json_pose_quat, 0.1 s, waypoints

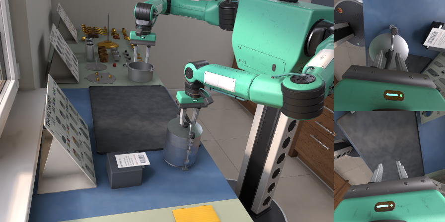R 436 -409 1077, 0 -1 -100, 83 -56 0, 40. L 460 -28 958, -3 -9 -100, 94 -34 0, 36. Base. Camera 1168 691 1504, -57 -68 -46, -80 60 10
{"right": {"position": [0.436, -0.409, 1.077], "rotation": [0.002, 0.884, 0.467, -0.002], "gripper": 0.040}, "left": {"position": [0.460, -0.028, 0.958], "rotation": [0.026, 0.819, 0.572, -0.039], "gripper": 0.036}, "base": [0.000, 0.000, 0.000]}

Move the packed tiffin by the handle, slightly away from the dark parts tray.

{"right": {"position": [0.435, -0.408, 1.078], "rotation": [0.001, 0.882, 0.471, -0.003]}, "left": {"position": [0.455, -0.039, 0.957], "rotation": [0.027, 0.818, 0.573, -0.039]}, "base": [0.000, 0.000, -0.001]}
